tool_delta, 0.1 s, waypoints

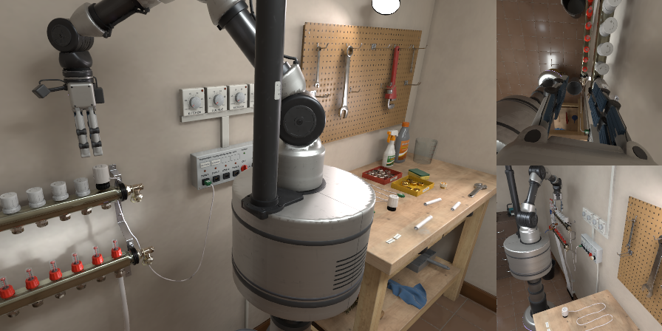R -397 249 777, 0 100 0, -47 0 88, 50. Camera 689, 1 36 93, 100 -2 0

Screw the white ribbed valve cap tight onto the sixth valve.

done
